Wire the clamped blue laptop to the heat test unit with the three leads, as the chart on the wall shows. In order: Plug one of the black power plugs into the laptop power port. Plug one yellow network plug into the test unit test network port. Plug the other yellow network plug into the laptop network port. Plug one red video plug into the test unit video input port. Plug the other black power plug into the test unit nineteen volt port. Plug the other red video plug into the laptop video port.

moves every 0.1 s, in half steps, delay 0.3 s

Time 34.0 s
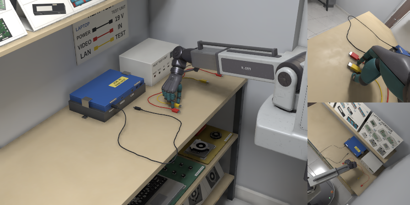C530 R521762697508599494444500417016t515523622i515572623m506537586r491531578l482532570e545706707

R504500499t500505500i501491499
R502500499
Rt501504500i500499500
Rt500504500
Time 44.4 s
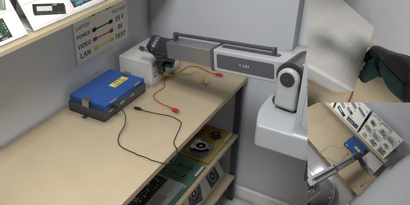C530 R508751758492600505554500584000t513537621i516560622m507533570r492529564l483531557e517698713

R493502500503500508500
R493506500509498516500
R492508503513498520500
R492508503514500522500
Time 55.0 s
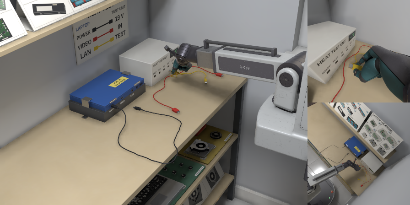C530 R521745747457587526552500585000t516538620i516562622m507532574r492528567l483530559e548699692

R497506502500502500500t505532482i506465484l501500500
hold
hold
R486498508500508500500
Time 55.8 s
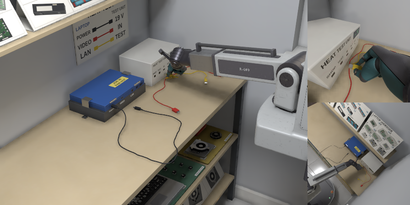C530 R515751752458587528556500583000t515538621i516562622m507533570r492528564l483531556e540704697

R486500508
R491500504
hold
hold
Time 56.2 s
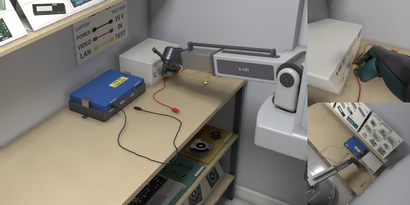C530 R509751756460587531561500579000t515538621i516562622m507533570r492528564l483531556e533704700

R498502501
R502500499
R506500498
R508500497
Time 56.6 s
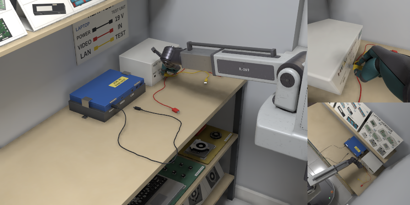C530 R509751756461587531562500579000t514539621i516562622m507533570r492528564l483531556e532704700

R508502497
hold
hold
R498500501
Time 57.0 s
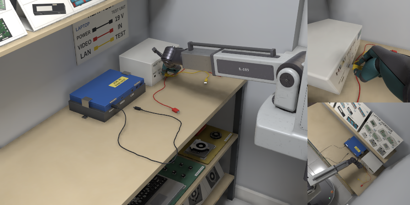C530 R510751755460587531561500579000t515538621i516562622m507533570r492528564l483531556e533704699

R498500501499502498500
R495500504498508497500
R489502506498514494500
R486504508498510494500
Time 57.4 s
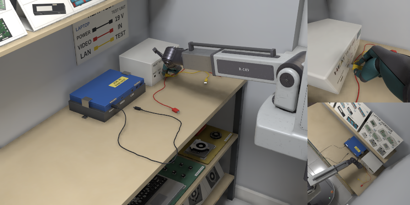C530 R511751755460587531561500579000t515538621i516562622m507533570r492528564l483531556e534704699

R488502507498504497500t506531482
R492500506
hold
hold
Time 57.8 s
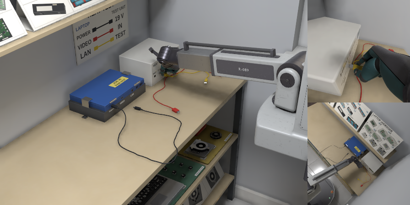C530 R509751756466588532567499574000t514539621i516562622m507533570r492528564l483531556e528704701

R492502503
R490502503
R488502501t509530483
R487502502
R487502502
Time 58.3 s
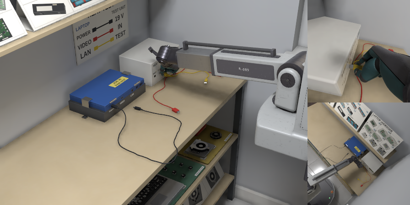C530 R509751756466589531567499574000t513539620i516563622m507533570r492528564l483531556e528704701

Rt509528484i508463483
hold
hold
hold
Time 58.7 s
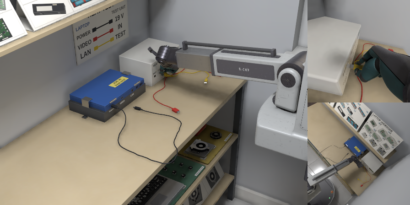C530 R508751756466589532567499574000t513540620i516563622m507533570r492528564l483531556e527704701

hold
hold
R490502503
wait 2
R500502500
R500502497
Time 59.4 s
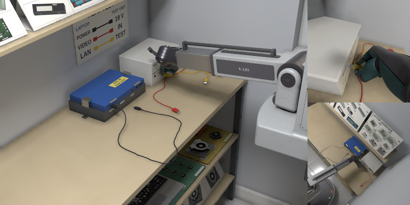C530 R508751756467589532567499574000t513540620i516563622m507533570r492528564l483531556e527704701

R503502498
R508500497
hold
hold
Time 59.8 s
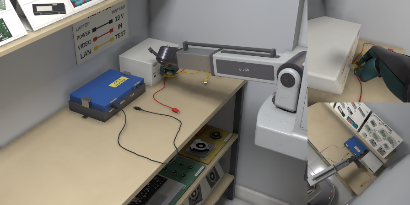C530 R509751755466589531567499574000t516539620i516563622m507533570r492528564l483531556e527704700

Rt499529484i507465484
hold
hold
Rt497529484
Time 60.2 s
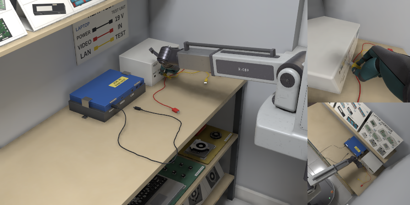C530 R509751754466589531567499574000t523539620i516561622m507533570r492528564l483531556e529704700

R508500494
R520500483500498500500
R525500476500490500500
R520500480500478500500
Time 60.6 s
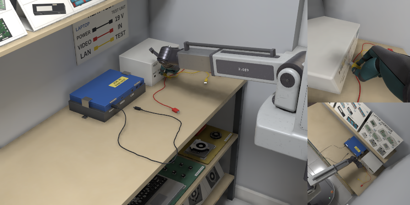C530 R510751754466589531567499574000t522539621i516561622m507533570r492528564l483531556e529704700

R516502485500468500500t497529484i507464483
R514502485500462500500
R512502483500460500500
R511502482500462500500
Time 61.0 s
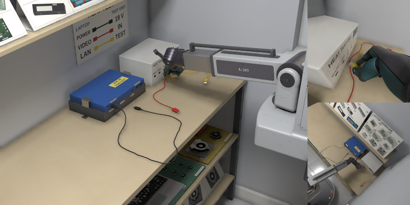C530 R514751750463588529560499580000t521539621i516561622m507533570r492528564l483531556e536704695

R510502483498462501500
R508502484498462501500
R506502481500462500500t499529484
R506502481500460500500
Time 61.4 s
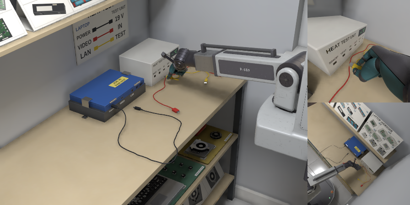C530 R516752746457589517535499594000t519538621i516561622m507533570r492528564l483531556e548704693

R506502481500460500500
R506502481500460500500
R503502480499462498500
R504502482499462498500
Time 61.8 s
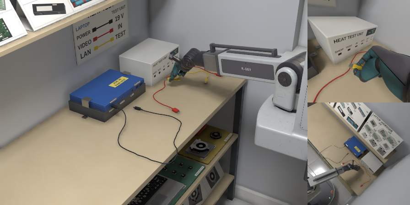C530 R518752741453588504507500600000t516538621i516561622m507533570r492528564l483531556e558704693

R504504482498460501500t506530484
R504504482498460501500
R503506480500460500500
R502508483500460500500
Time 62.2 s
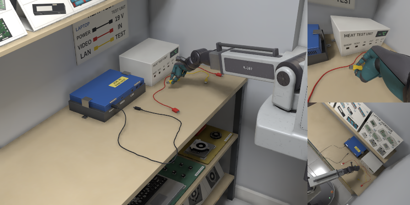C530 R519752736455589490478500598000t512538621i516561622m507533570r492528564l483531556e565704695

R502512486500460500500
R502514486499462498500t508530484
R502518489499462498500
R501520494498464501500
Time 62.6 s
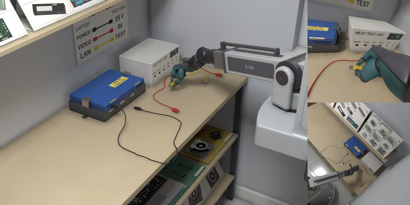C530 R520754731459589477450500587000t512538621i516561622m507533570r492528564l483531556e570705700

R499524498498470501500
R499528498500482500500
R500524500
R498512501499498498500t508531483i507465483
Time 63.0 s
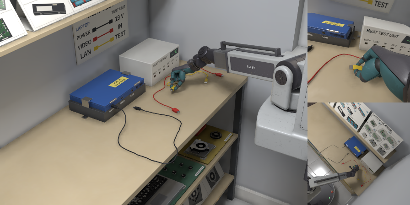C530 R521757728467588467428500570000t513538621i516561622m507533570r492528564l483531556e571708708

hold
hold
hold
R500498500t502518492i503480493r500500499
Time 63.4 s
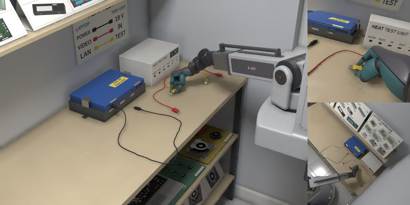C530 R521761728470588464423500563000t513538621i516561622m507533570r492528564l483531556e571712711

Rt499502500i500498500r500500499
R498498501t499500500i500501500r499500500
R498498501t499500499r499500500
R498496501t499500499i500499500r500500499
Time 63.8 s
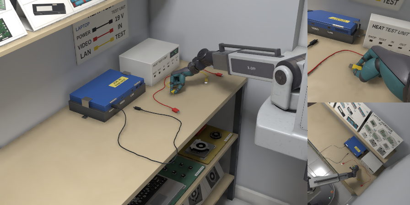C530 R521762728471588464422500563000t516537621i516561622m507533570r492528564l483531556e571712711

Rt500500499i500501500r500500499
Rt500497499i500504500
Rt500490500i499509500m500500506r500500504l500499504
Rt500488500i499511500m500501505r499502509l499500508
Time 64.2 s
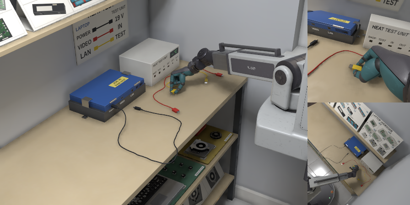C530 R521761728471588464422500563000t515535622i516563622m507533570r492528565l483531556e571711711

Rt500492501i500507501m500502510l500500506
Ri500501501m500501505r499501504l500502508
R501494502500502500500m500501504r500501503
R501482502498508504500m499501503r500501503l500501505
